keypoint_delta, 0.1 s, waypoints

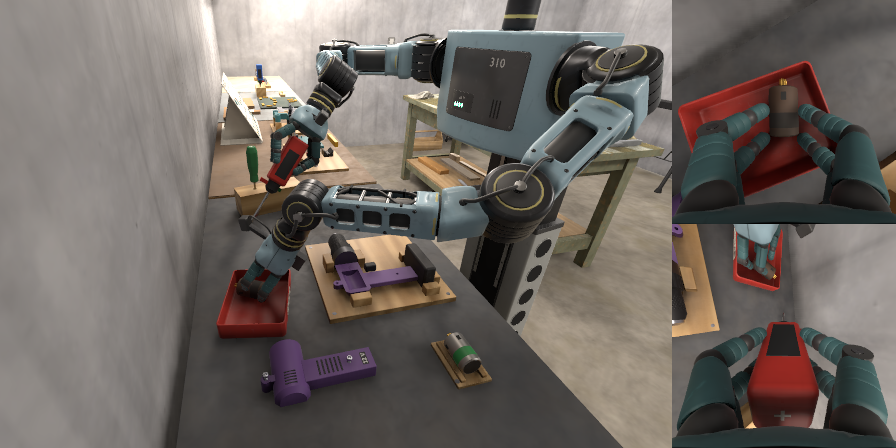R -108 268 740, -51 76 -39, -80 -59 -11, 33, tips 19 -25 130, 19 24 130, -19 24 130, -19 -27 130. L -144 448 548, -45 88 16, 31 -1 95, 29, tips 19 22 130, 19 -23 131, -19 -24 131, -19 23 131. Base. Camera 489, 1 49 87, 100 -1 0

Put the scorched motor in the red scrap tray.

R501499499488492501510508504t499526489i500461479m500461479r500540480 L500500501503501507497501490t500505500i500494500m500495500r500504500 B500500500
